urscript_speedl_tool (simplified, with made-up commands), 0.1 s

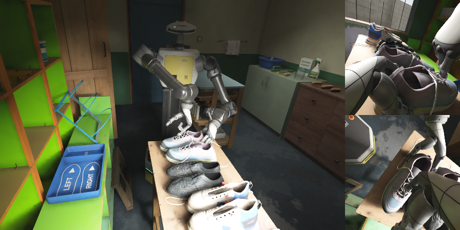R 34 544 962, -70 70 -14, 71 71 3, 54, tips 10 0 134, 16 94 136, 7 47 80, -11 43 71. L 166 627 973, -77 63 -9, -11 1 99, 66, tips 11 -6 134, 26 -88 135, 7 -89 135, -10 -91 131. Base. Camera 869, 2 43 90, 100 -5 0

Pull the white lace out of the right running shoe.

right: speedl(in_tool([0.000, 0.010, -0.024, -0.66, -0.01, -0.04]), a=5)
right: rq_move(158)
right: set_thumb([0.000, 0.000, 0.000])
right: set_index([0.002, 0.016, 0.000])
right: set_middle([0.000, 0.000, 0.000])
right: set_ring([0.000, 0.000, 0.000])
left: speedl(in_tool([0.000, 0.000, 0.000, 0.00, 0.00, 0.00]), a=5)
left: rq_move(129)
left: set_thumb([0.000, 0.000, 0.000])
left: set_index([0.000, 0.000, 0.000])
left: set_middle([0.000, 0.000, 0.000])
left: set_ring([0.000, 0.000, 0.000])
set_base([0.000, 0.000, 0.00])
